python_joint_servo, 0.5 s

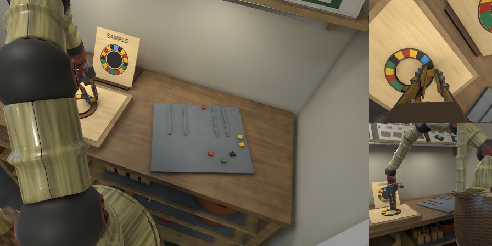R joints -47 46 27 69 -9 36 -8, 523 489 946, 10 -4 -99, 88 -46 10, 21. Torso joints 415. Base. Camera -10 -185 1768, 60 24 -76, 49 -86 11
arm.servo_j([-0.819, 0.806, 0.472, 1.198, -0.164, 0.628, -0.144])
arm.gripper.move(0.021)
torso.move(0.415)
base.move(0.000, 0.000, 0.000)

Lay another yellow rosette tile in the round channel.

arm.servo_j([-0.803, 0.822, 0.462, 1.188, -0.076, 0.639, -0.256])
arm.gripper.move(0.016)
